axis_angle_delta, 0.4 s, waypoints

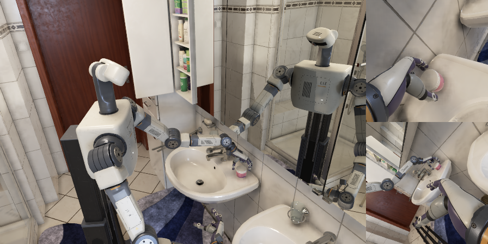R 433 -121 107, -61 79 0, 79 61 0, 96, tips 15 -12 123, 23 106 124, 6 106 125, -10 40 66, -21 39 60. L 712 306 52, 0 0 -100, -99 15 0, 83, tips 15 2 125, 23 -96 126, 6 -96 125, -10 -40 67, -22 -39 60. Base. Camera 346 -1011 1066, 1 89 -45, 100 -4 -5

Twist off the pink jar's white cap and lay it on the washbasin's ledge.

right position: 0.0 0.0 0.0; thumb: 0.0 0.0 0.0; index: -0.1 0.0 0.0; middle: 0.0 0.0 0.0; ring: 0.0 0.0 0.0; little: 0.0 0.0 0.1
left position: 0.0 0.0 0.0; rotation: -0.04 -0.60 -0.80 0.2; gripper: 6.1; thumb: 0.0 -1.1 0.0; index: 0.0 1.2 0.0; middle: 0.0 1.3 0.0; little: 0.1 0.0 -0.1
base: 0.0 0.0 0.0
